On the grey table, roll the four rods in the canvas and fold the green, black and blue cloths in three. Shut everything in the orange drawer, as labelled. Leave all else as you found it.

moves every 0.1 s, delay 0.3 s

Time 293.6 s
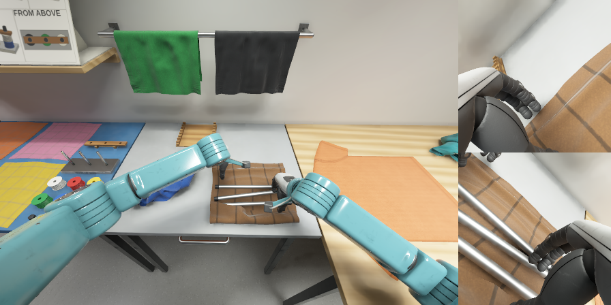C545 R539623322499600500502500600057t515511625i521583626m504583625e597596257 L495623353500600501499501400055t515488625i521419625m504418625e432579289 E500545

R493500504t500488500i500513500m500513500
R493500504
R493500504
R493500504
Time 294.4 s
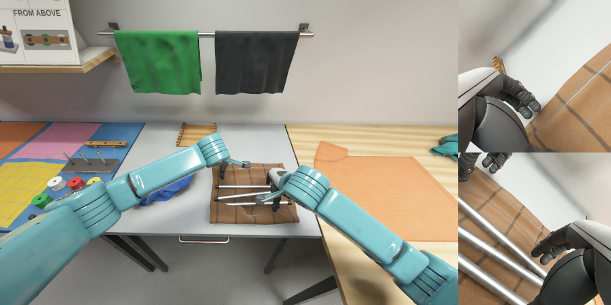C545 R534621325500600500502500600081t515499625i521595626m504595625e592597261 L495623353500600501499501400055t515488625i521419625m504418625e432579289 E500545

R493500504
R493500504
R493500504
R493500504
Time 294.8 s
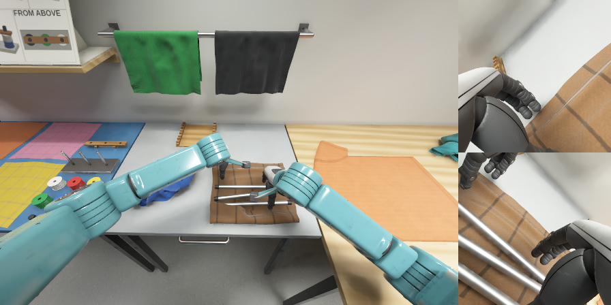C545 R531621327499600500502500600081t515499625i521595626m504595625e589597263 L495623353500600501499501400055t515488625i521419625m504418625e432579289 E500545

R495502503
R499506502
R500509500
R500509500
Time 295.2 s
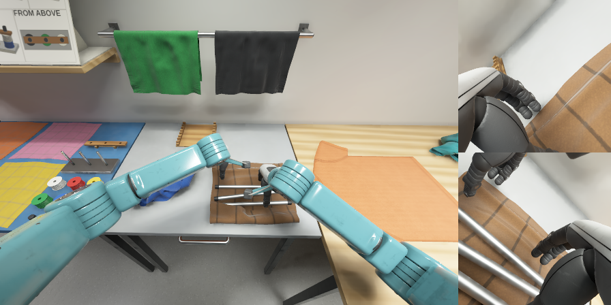C545 R528621328500600500502500600081t515499625i521595626m504595625e586597265 L495623353500600501499501400055t515488625i521419625m504418625e432579289 E500545

R500508500499500500500
R500508500m500498500
R500506499t500501500m500499500
Rt500504500i500498500m500499500
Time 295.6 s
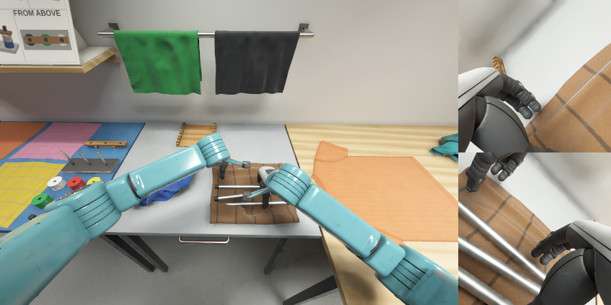C545 R528625329500600500502500600081t515499625i521595626m504595625e586598264 L495623353500600501499501400055t515488625i521419625m504418625e432579289 E500545

R500500498t500502500i500497500m500498500
R500500498i500499500m500499500
hold
R500500498
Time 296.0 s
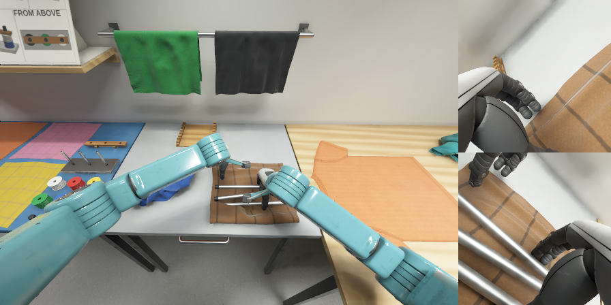C545 R528627328499600499502501600078t515501625i521594626m504594625e586598264 L495623353500600501499501400055t515488625i521419625m504418625e432579289 E500545

R500500498t500504500i500497500m500498500
R500500498t500503500
R500500498t500504500
Rt500503500i500498500m500498500
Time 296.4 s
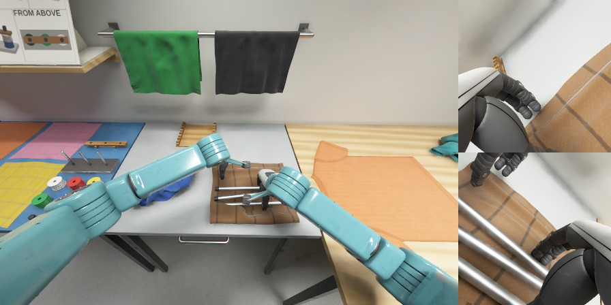C545 R528627327499600499502501600077t515501625i521593626m504593625e586599263 L495623353500600501499501400055t515488625i521419625m504418625e432579289 E500545

R500500498t500503500i500497500m500497500
hold
R500500498t500503500i500497500m500497500
Rm500497500
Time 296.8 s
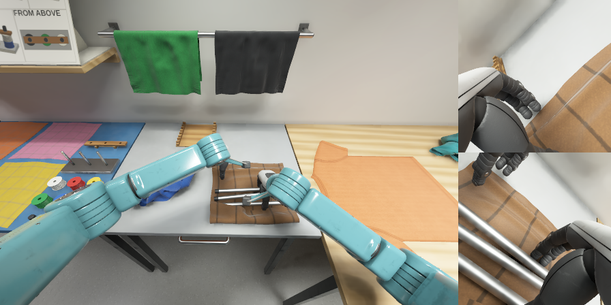C545 R528627327499600499502501600070t515506625i521590626m504591625e586599263 L495623353500600501499501400055t515488625i521419625m504418625e432579289 E500545

R500500498t500503500i500498500
Rt500503500i500498500m500497500
R500500498t500503500i500497500m500497500
hold
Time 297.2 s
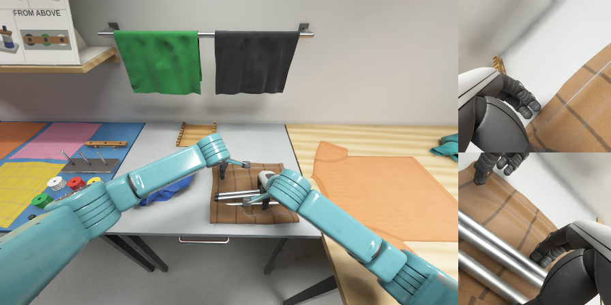C545 R528627326499600499502501600064t515509625i521587626m504588625e586599262 L495623353500600501499501400055t515488625i521419625m504418625e432579289 E500545

R500500498499500500500t500503500i500497500m500497500
Ri500497500m500497500
R500500498t500503500i500497500m500497500
Rt500503500i500497500m500497500
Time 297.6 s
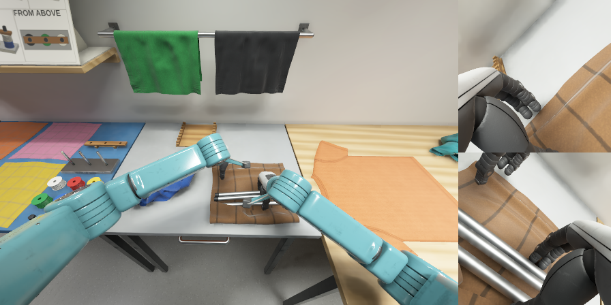C545 R528627325499600499502501600058t515511625i521584626m504585625e587599262 L495623353500600501499501400055t515488625i521419625m504418625e432579289 E500545

R500500498t500504499i500497499m500497499
R500500498t500499500i500499500m500499500
Rt500503500i500496500m500495500
Rt500499500i500500501m500499500
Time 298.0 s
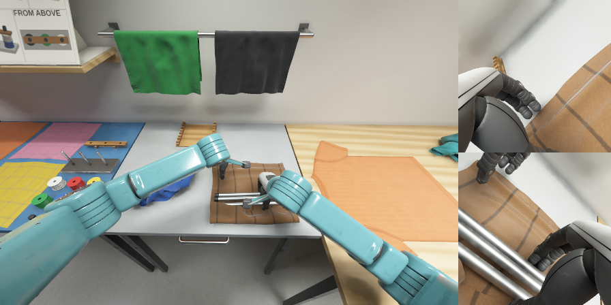C545 R528627324499600498502502600051t515515625i521580626m504581625e587599262 L495623353500600501499501400055t515488625i521419625m504418625e432579289 E500545

Rt500504500i500497500
Rt500506499i500496499m500499499
Ri500496499m500498500
Rt500503499m500499500 L500499500t500498500i500501500m500501500
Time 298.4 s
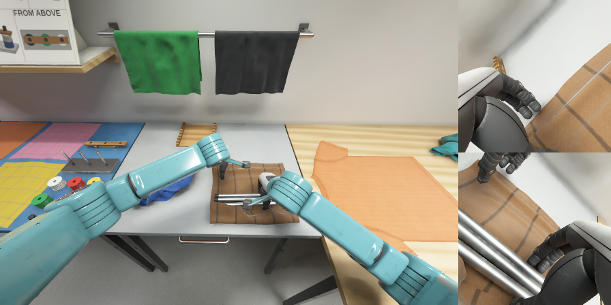C545 R528627324499600498502502600047t515516625i521578626m504579625e587599262 L495623353500600501499501400055t515488625i521419625m504418625e432579289 E500545

R500500500501499499500t500498500i500502500m500501500 L499497501499501500500
R500499500t500494500i500504500m500503500 L498495501t500495500i500505500m500505500
R500497499t500493501i500505501 L498495500t500495500i500502500m500501500
R501495499501500500500 L498495499t500498500i500502500m500502500
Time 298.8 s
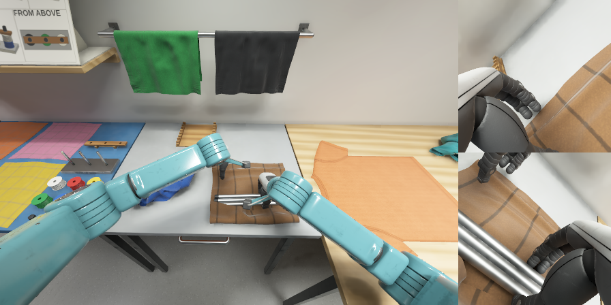C545 R528627324500600499502501600041t515521624i521575625m504577625e587599262 L495623353500600501499501400054t515488625i521419625m504419625e432579289 E500545

R501492499e504496503 L497493499t500498500i500502500m500501500
R501490499t500499500 L496492499t500493499i500506499m500504499
R501489498 L496492499t500498500i500502500m500501500
R503491497t500504500i500495500m500496501 L497494493t500494499i500504499m500503499
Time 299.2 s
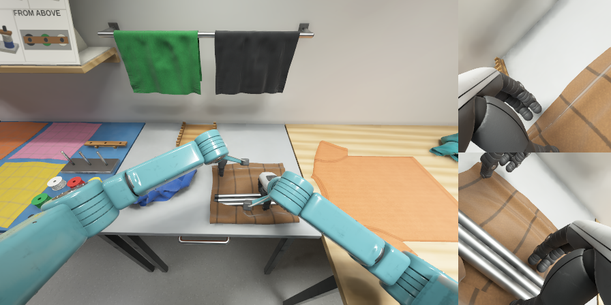C545 R528625324500600500501500600051t515514625i521581626m504580625e587599262 L494621353500600500498500400047t515484625i521422626m504421625e431578290 E500545

R507494495t500505499i500497499m500499500 L498496483t500499500i500502500m500504500
R509496492t500502500m500499500 L500499475t500498500i500502500m500501500
R511498491t500502500i500498500m500499500 L501501471t500494499i500504500m500502500
R511498491t500506500i500495500m500497500 L501501469500500500500t500501500i500499500m500499500
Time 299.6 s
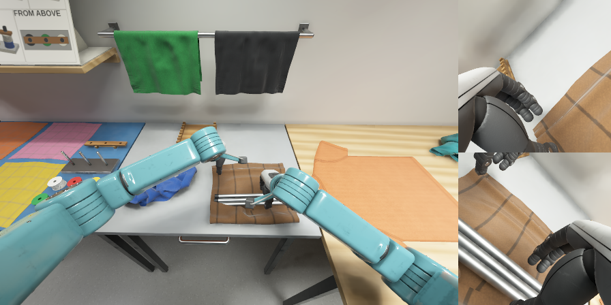C545 R529621323500600500501500600048t515515625i521578626m504579625e588598263 L492618350500600500498500400038t515479624i521426625m504424625e429578290 E500545

R511499491t500501500i500499500m500499500 L500501469t500497500i500502500m500502500e491507493
R511499491m500499500 L500501469t500503501i500499501e492506494
R511499491 L501501469t500498500i500502500m500501500e494507493
R511499491501500500500m500499500 L501501469500500500500t500502500i500499500m500501500e496508493
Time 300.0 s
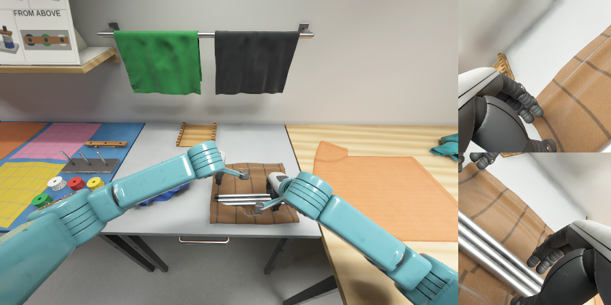C545 R534620319500600500501500600041t515520624i521574625m504577625e593597260 L492618338500600501498501400034t515476624i521428625m504426625e425582286 E500545

R511498491 L501501469e497508493
R510499492t500502500i500499500 L501501470t500501500i500500501m500502500e498508493
R508500492t500506500i500496500m500498500 L502502472500500500500i500501500e500507493
R506502492t500502500i500499500m500499500 L503503476
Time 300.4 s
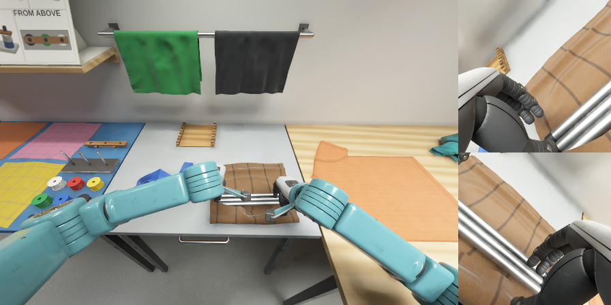C545 R539619315500600501501499600043t515518624i521576625m504576625e598596256 L492618324500600501498501400033t515477624i521429625m504428625e422584283 E500545

R503503491501500500500t500506499i500496500m500497500 L504504480501500500500
R501504492t500498500i500501500m500499500 L504506483
R499505493501500500500t500497500 L504506485501500500500
R499506495501500500500m500501500 L503507490501500500500
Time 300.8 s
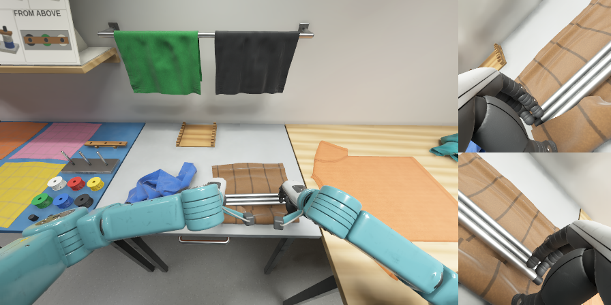C545 R542620311500600501501499600038t515522624i521574625m504575625e602596252 L493619313501600502498502400033t515477624i521429625m504429625e421588280 E500545

R500508498502500500500 L501508496502500500500
R500509499502500500500 L500509499502500501500
R500509500502500500500 L500509500502500501500
R500509500t500501500 L500509500502500500500t500499500i500501500
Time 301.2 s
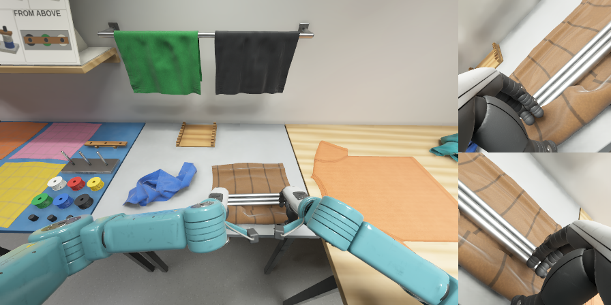C545 R542622309500600503501497600039t515520624i521574625m504574625e603596249 L495622308501600504498504400033t515477624i521429625m504429625e422591278 E500545

R501509499501500500500t500505500i500497500m500498500 L500509499t500495499i500504499m500501500
R500506499502500500500t500502500i500498500 L500506499501500500500t500500501i501500500m500500501
R500503498t500503500i500496500m500496500 L500503499501500500500t500497500i500502500m500501500
R500501498t500503500i500498500m500499500 Lt500500501i500500501m500501500
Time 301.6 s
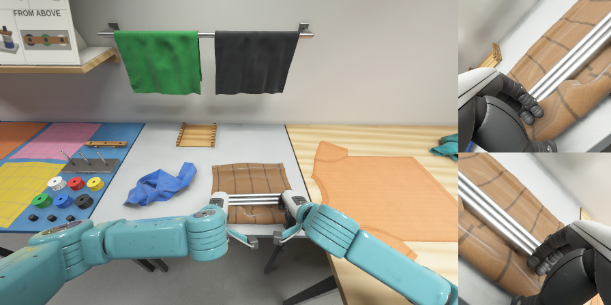C545 R542626309500600506501494600040t515520624i521574625m504574625e604597246 L495626308500600507498507400032t515477624i521430625m504429625e422592276 E500545

R500500498t500501500m500498500 Lt500498500
R500500498501500500500t500504500i500496500m500495500 L500500499501500500500t500494499i500503500m500503500
R500500498i500496500 Lt500497500m500504500
R500500498501500500500t500504500i500496500m500495500 L500501499t500497499i500503499m500501500
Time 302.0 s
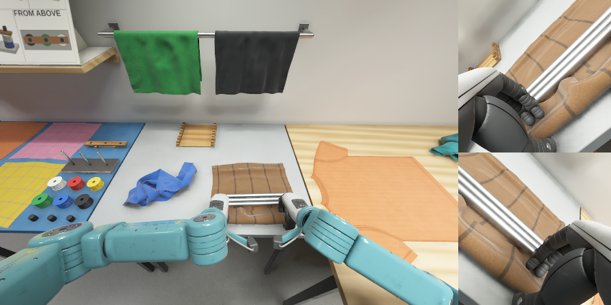C545 R542627308500600508501492600032t515524624i521571625m504571625e604597245 L495627307500600508498508400029t515475625i521432625m504430625e422593275 E500545

R500501498t500501500i500499500m500499500 L500501499t501493498i500506498m500502499
R500501498t500505499i500497499m500498499 Lt501488497i500508498m500503499
Rt500499500i501500500m500499500 L500500499
Rt500504500i500497500m500498500
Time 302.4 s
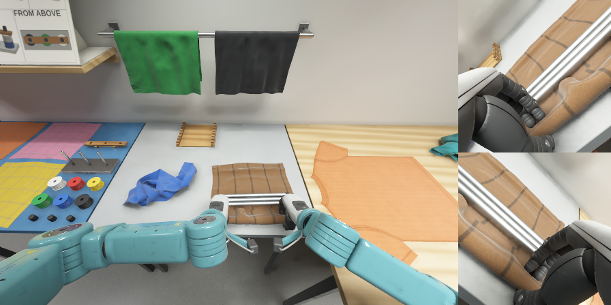C545 R542627307500600509501491600024t515527624i521567625m504566625e605597244 L495627307500600509498509400021t515470624i521435625m504433625e422593275 E500545

R500500500t500507498i500495499m500497499 Li499506499m500501500
Rt501511497i499492498m500496499 Lt500496499i499505499
Rm500496499 Lt500498499i500504499
Rt500502500i500498500m500499500 Lt500499500i500503499
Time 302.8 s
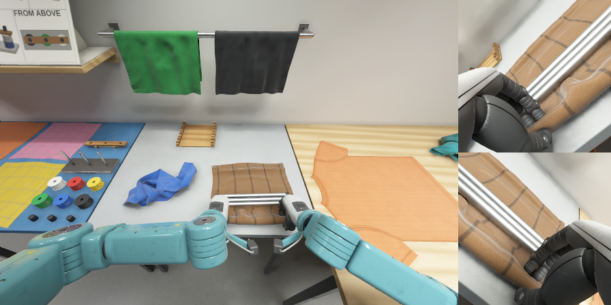C545 R542627307500600509501491600019t515530624i521565625m504564625e605597243 L495627307500600509498509400013t516465623i521437625m504436624e422593275 E500545

Rt500504500i500497500m500498500 Lt500497499i500505499
Rt501508498i500495499m500497499 Lt500492498i500507498m500502500
Rt501509497i500494498m500496499 Lt501491498
Rt501510497i500493498m500495499
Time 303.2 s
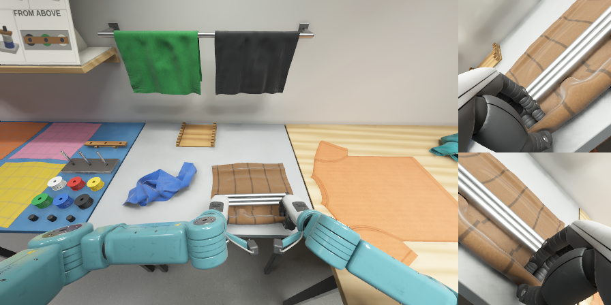C545 R542627307500600509501491600013t516534623i521562624m504562624e605597243 L495627307500600509498509400014t516466623i521438625m504436624e422593275 E500545

Lt500491497i499508498m500502499
hold
hold
hold
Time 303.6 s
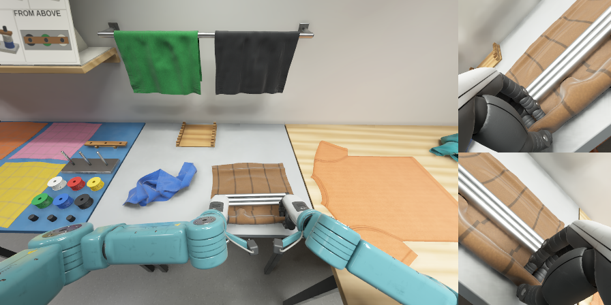C545 R542627307500600509501491600012t516534623i521561625m504562625e605597243 L495627307500600509498509400012t516465623i521438625m504437625e422593275 E500545

hold
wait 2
R500499500 L500500500
R500498501499500500500 L500499501499500500500
R500497501 L500498501
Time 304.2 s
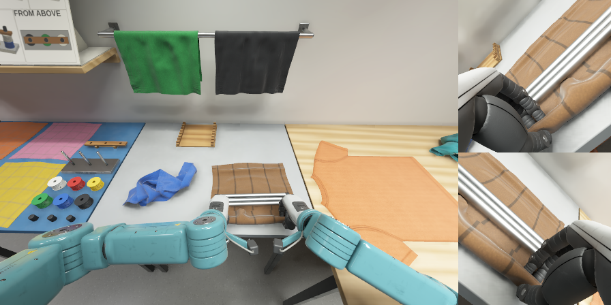C545 R542627307500600509501491600012t516534623i521561625m504562625e605597243 L495627307500600509498509400012t515464623i521438625m504437624e422593275 E500545

R500496501499501500500 L500496501499500500500
R500496501 L500495501499500500500t501494498i500506498m500501500
R500496502498500500500t500505499i500497499 L500495502498500500500t500500501i500502500m500499501
R500494502t500503499i500498499 L500495502t500501501i500501500e501496505
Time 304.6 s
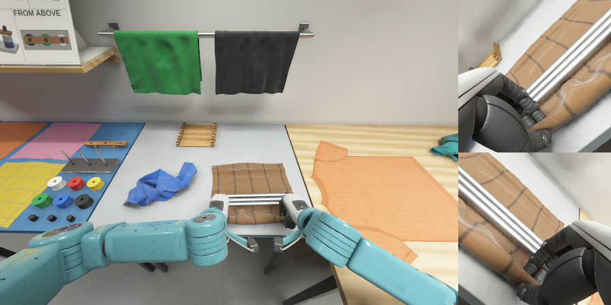C545 R542626307500600508501492600009t516536623i521559624m504560625e604597244 L495626307500600508498508400009t515463622i521439625m504438624e422593275 E500545

R500493502498500500500t500504499i500497499m500498499 L500494502498500500500t500500501i500501500e501495506
R500493502498500500500t500504499i499496500m500498500 L500494502t501496499i500503499m500502500
R500495502 L500495502499500500500t501495499i500504499
R500498501t500504499i500496499m500498500 Lt501495498i500504499m500503499
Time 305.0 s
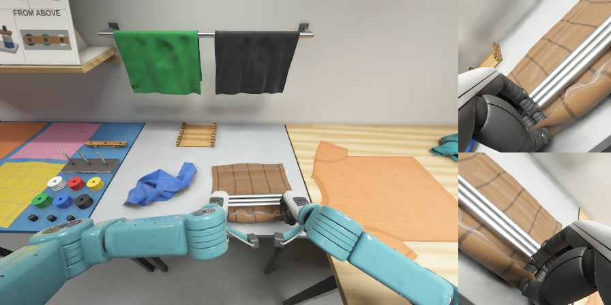C545 R542624307500600506502494600001t516541622i521556623m504557624e604597246 L495624307500600506498506400006t515461623i521442624m504438624e422592277 E500545

Rt501505498i500495498m500498499 L500499500t501494498i500505499m500503499
Rt501505499 Lt501494498i500506498
Ri500496499m500499500
Rt500504499 Lt501494498
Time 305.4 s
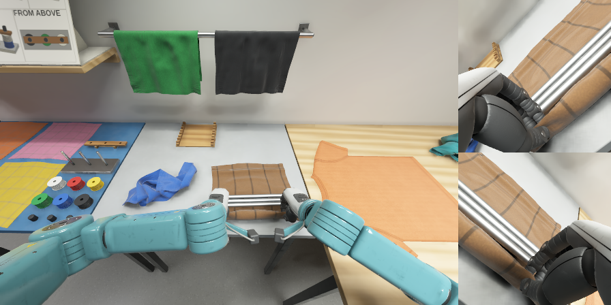C545 R542622308500600504502496600000t516542622i521555624m504556624e603597248 L495622308500600504498504400002t516459622i521443624m504440624e422591278 E500545

Rt500503499
Rt500501500i499497499 Lm500501500
Rt500499501i499499500
Rt500498501m500500501
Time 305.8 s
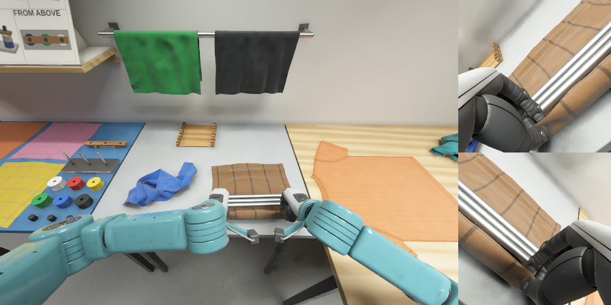C545 R542622308500600504502496600000t516542622i521556624m504555624e603597248 L495622308500600504498504400000t515458622i521444624m504442623e422591278 E500545

Rt500498501i501500500 Lt501494498
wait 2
Rt500499500 Lt501495499
Li499505499
R500499500t500499500i499500500 L500499500501500500500i499506498
R500496501503500500500m500501500 L500497501504500500500t502494498i499507498m500501500
R500494502506500500500t500499501i500501501 L500495502506500500500t502493498m500502500
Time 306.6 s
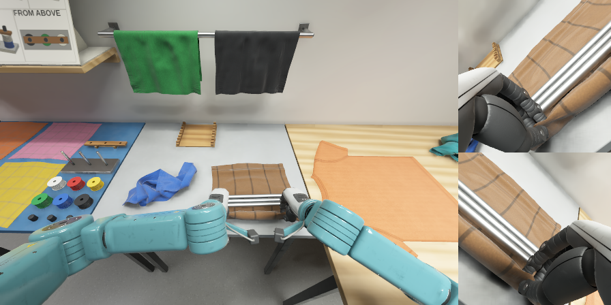C545 R542622308500600504502496600002t515539624i522556625m504555625e603597248 L495622308500600504498504400000t515458622i521444624m504443624e422591278 E500545

R500495502507500500500t500499501i500501501m500502500 L500494502507500500500
R500495502508500500500e505497496 L500495502507500500500
R500495502508500500500 L501495502507499500500t502494498
R500496502507500500500 L501495502507500500500t502496498i500506498
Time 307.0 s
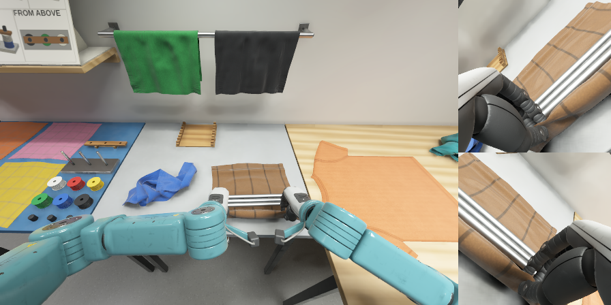C545 R542620309500600510502490599004t515538624i521556625m504556625e603597247 L495620309500599510498510401000t514458623i521444625m504443624e422591278 E500545

R500497503506500500500 L500496503506500500500t501497499i500505499m500501500
R500497504506500500500 L500497504506500500500t501498499i500504499
R500498505506500500500 L500498505506500500500
R501499505506500500500 L500499505506500500500t501498500i500503499m500499500
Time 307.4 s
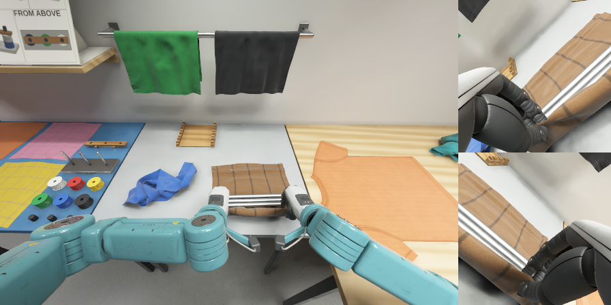C545 R542618310500598521502479598005t515537625i521557626m504557625e605596245 L495618310500598521499521402000t515458623i521444625m504443624e422591278 E500545

R500498505506500500500 L500499505506500500500t501499500i500502499
R500498505505500500500 L500499505506500500500
R500499505505500500500 L500498506505500500500t501500500i500501500
R500499506506500500500 L500499506505500500500
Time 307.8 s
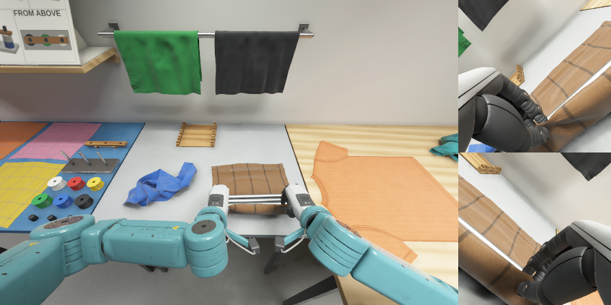C545 R542617313500596529502471596005t515537625i521557626m504557625e606596244 L495617312500596529499529404000t514459623i521445625m504443625e422590278 E500545

R500499506506500500500 L500499505506500500500
R500500505505500500500 L500500505505500500500t501500500e499497502
R500500505505500500500 L500500505505500500500e499497503
R500500506505499500500 L500500506505500500500t501501501i499500500
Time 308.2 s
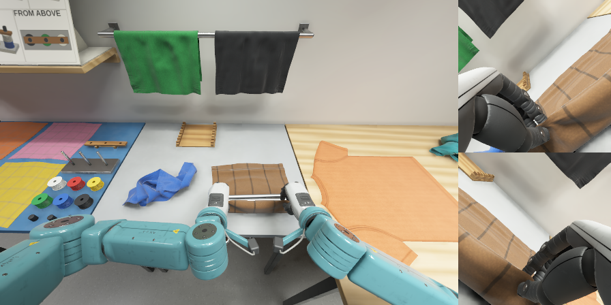C545 R542617315500593537502463593005t515537625i521557626m504557625e606596242 L495617315500593537499537407001t515460623i521445625m504442625e422590278 E500545

R500501506505500500500 L500500506505500500500
R500501506505500500500 L500500506505500500500m500499501
R500501505505500500500 L500501505505500500500m500500501
R500500505505500500500 L500501505505500500500i501500500
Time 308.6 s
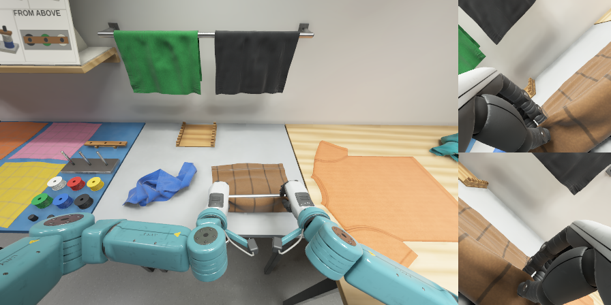C545 R542616318500590544501456590005t515537625i521557626m504557625e606596241 L495616318500590544499544410003t515461624i521445625m504442625e421589279 E500545

R500500506505500500500 L500500506504500500500i501501500
R500500505504500500500 L500500505504500500500
hold
Lm500501500
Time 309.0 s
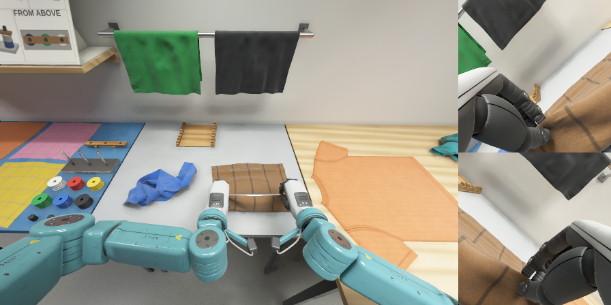C545 R542617321501586550501450586005t515537625i521557626m504557625e606597240 L495617320500586550499550414003t515462625i521445625m504442626e421590279 E500545

hold
Lt500499500
hold
R500499501499500500500t500496500i500504500m500504500 Lt500496499i500502499m500501499
R501497502497500500500t500490500i500510500m500509500 Lt500491497i499506498m500503498
R501495503495500500500t500488500i500512500m500511500 L500500501500500499500t501487495i499508497m500504498
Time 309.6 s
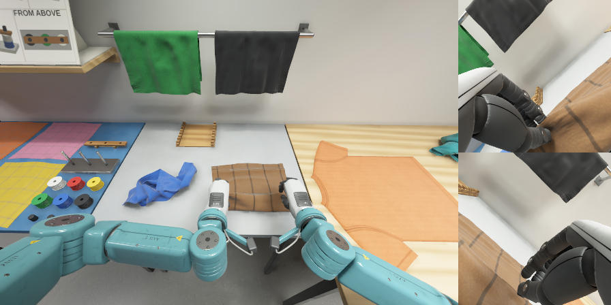C545 R542617322500585553501447585005t515537625i521557626m504557625e606597240 L495617322500585553499553415002t515462625i521446625m504443626e421590278 E500545

R500495502494500500500 Lt501487495i499509497m500504499
R499495502494500500500 L500500500
R500495502494500500500 L500500499
R500495502494500500500 L500499498
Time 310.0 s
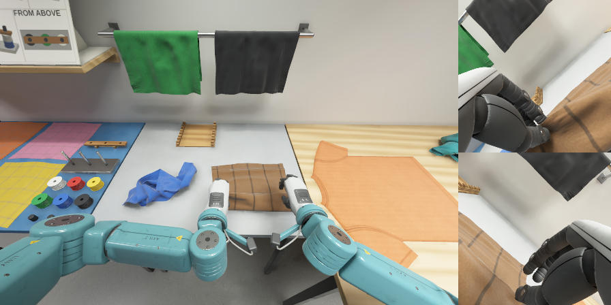C545 R542616322501587549501451587021t515529625i521565626m504565625e606597242 L495617322501585553499553415000t514459624i521446625m504445624e421590278 E500545

R500496501494500500500 L500498497501500500500
R500496501494500500500 L500498497502500500500
R500496500495500500500 L500497496502501500500
R500497500495500500500 L500497495502500500500
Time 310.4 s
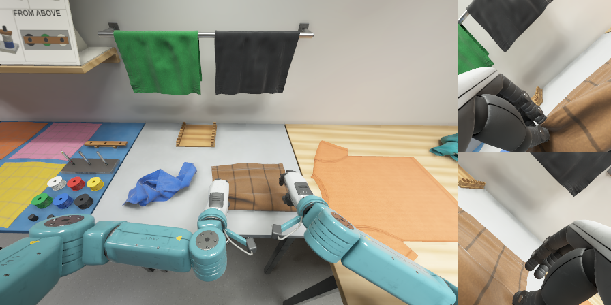C545 R542614323501591541501459591029t515525625i521569626m504569625e605596246 L495616321501585553499553415000t514459624i521446625m504446624e421590278 E500545

R500497500495500500500e499496510 L500497495503500500500
R500497501495500500500 L500497495
R500497501495500500500 L500497496502500500500
R500498500495500500500 L500497496502500500500
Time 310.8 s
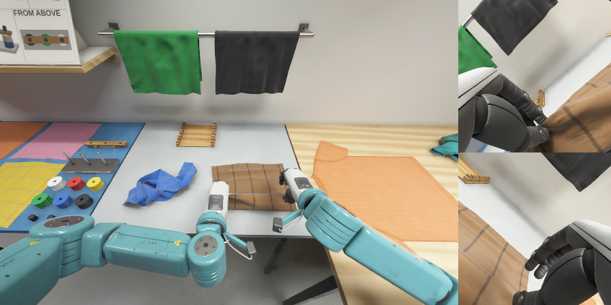C545 R542612323501594534501466594029t515525625i521569626m504569625e604595249 L495615320501583556499556417000t514459624i521446625m504446624e421590278 E500545

hold
hold
R500500500
hold
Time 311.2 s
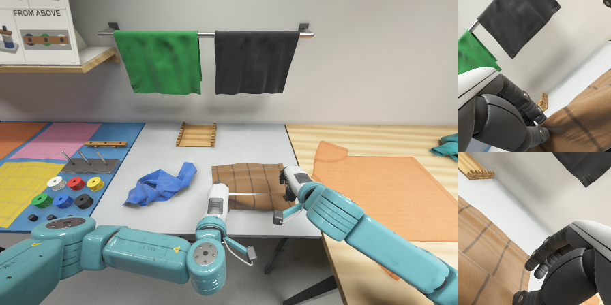C545 R542611323500596527501473596029t515525625i521569626m504569625e603594253 L495614318501581558499558419000t514459624i521446625m504446624e421591277 E500545

R500501502498500500500t500502500i500499500
R500504506492501500500t500506499i500497499m500499500
R499506509486501500500t500503500i500498500
R498507509484500500500t500503500
R499507509485500500500t500506499i500496500m500498500
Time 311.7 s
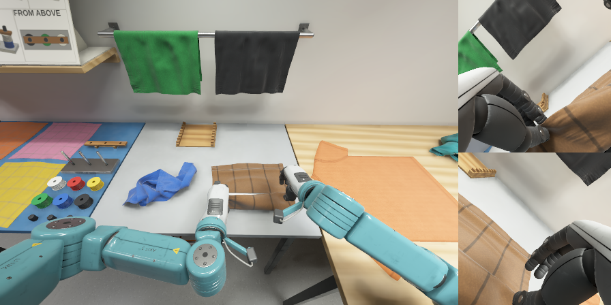C545 R542611323501597525501475597029t515525625i521569626m504569625e603594254 L495614318501581558499558419000t514459624i521446625m504446624e421591277 E500545

R499508509485500501500t500499500i500499500m500501500
R499507510485500501500m500498500
R499507510485500500500i500501500
R499508508486500500500
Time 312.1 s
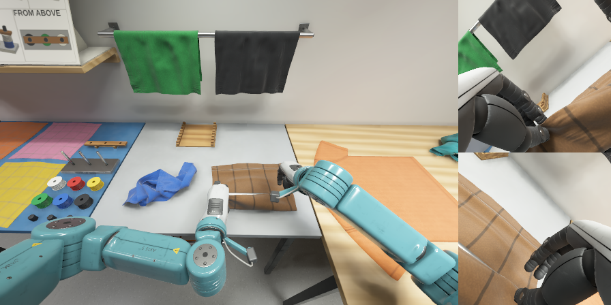C545 R542614326501600503502497600022t515530624i521567625m504568625e598593261 L495614318501581558499558419000t514459624i521446625m504446624e421591277 E500545

R499508506488500500500
R500508504492500500500
R500508502495500500500
R500509500496500500500
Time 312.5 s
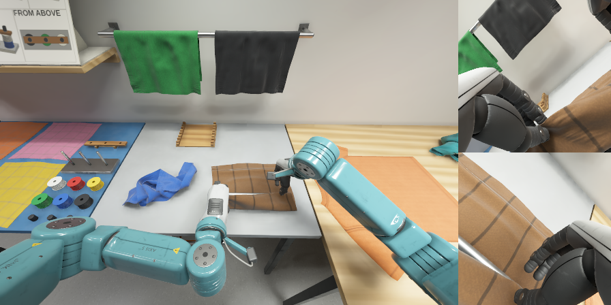C545 R541618329500598481502519598023t515528624i521566625m504566625e593591269 L495614318501581558499558419000t514459624i521446625m504446624e421591277 E500545

R500509500496500500500
R500509500496500500500t500501500
R500508501497500500500t500505499i500497499m500499500
R500506501497500500500t500504500i500496500m500497500
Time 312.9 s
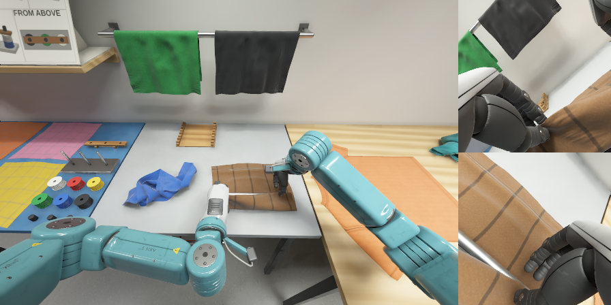C545 R541621329500596471502529596023t515528624i521566625m504566625e590591271 L495613318501581558499558419000t514459624i521446625m504446624e421591277 E500545

R500502501496500500500t500502500i500499500m500499500
R500500502496500500500t500499500
R500499503496500500500t500503500i500496500m500496500
R500500503495500500500i500498500m500499500
